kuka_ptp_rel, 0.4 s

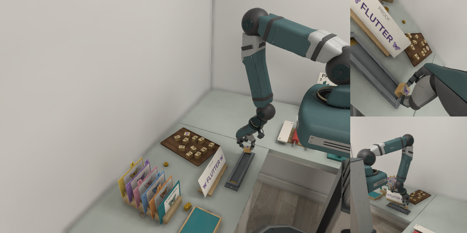R joints 19 69 133 -46 -22, 339 -97 67, -24 -15 -96, 97 -3 -24, 14, tips 15 26 124, 16 66 125, 6 45 63. Torso joints 868. Camera 146 840 847, 45 -71 -54, -86 -50 -6

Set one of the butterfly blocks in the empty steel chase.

PTP_REL {A1 0.05, A2 2.99, A3 -2.16, A4 -0.84, A5 -0.04}
GRIP(0.1)
